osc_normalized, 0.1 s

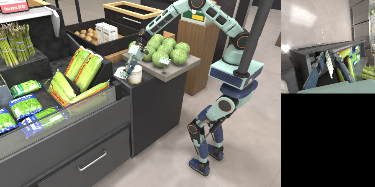R 424 572 971, -15 70 -69, -15 68 72, 31. Camera -410 1216 1584, 60 -55 -58, -67 -74 0

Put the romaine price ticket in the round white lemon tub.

[-0.001, 0.000, -0.002, 0.000, 0.000, 0.000, 1.00]
